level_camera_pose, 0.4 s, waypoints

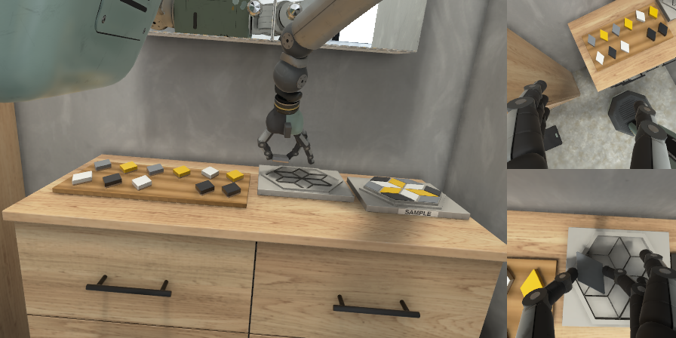R 90 235 916, 3 90 44, 99 -7 8, 35, tips 0 -29 145, 23 78 145, 0 23 147, -23 79 145. L -485 -19 625, 13 90 41, 86 11 -50, 126, tips 0 76 145, 23 -74 147, 0 -74 147, -23 -74 147. Base. Camera 315, 2 29 96, 100 -7 0
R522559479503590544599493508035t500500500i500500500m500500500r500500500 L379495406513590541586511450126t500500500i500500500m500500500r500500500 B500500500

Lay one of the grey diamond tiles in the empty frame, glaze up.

R542560489492590542593492537020t500508498m500487496
